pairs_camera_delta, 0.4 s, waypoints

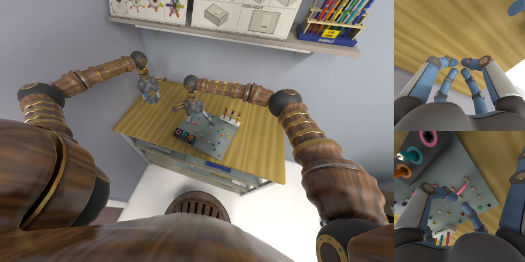R -26 -84 892, 0 55 84, 40 -77 50, 16, tips 0 -18 162, 146 0 157, 0 18 163, -146 0 157. L -303 -220 920, 0 54 84, 87 42 -26, 20, tips 0 20 179, 20 0 179, 0 -19 179, -19 0 179. Base. Camera 1619, 0 -54 -84

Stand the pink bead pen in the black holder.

R: position x=-3 y=+26 z=+50 rotation rx=+1.0 ry=+1.4 rz=+2.2 grip=+1 thumb thumb_x=+0 thumb_y=+0 thumb_z=+0 index index_x=+0 index_y=+0 index_z=+0 middle middle_x=+0 middle_y=+1 middle_z=+0 ring ring_x=+0 ring_y=+0 ring_z=+0 | L: position x=+2 y=+1 z=-1 rotation rx=+0.1 ry=+0.0 rz=+0.1 thumb thumb_x=+0 thumb_y=+0 thumb_z=+0 index index_x=+0 index_y=+0 index_z=+0 middle middle_x=+0 middle_y=+0 middle_z=+0 ring ring_x=+0 ring_y=+0 ring_z=+0 | base forward=+0 left=+0 turn_left=+0.0
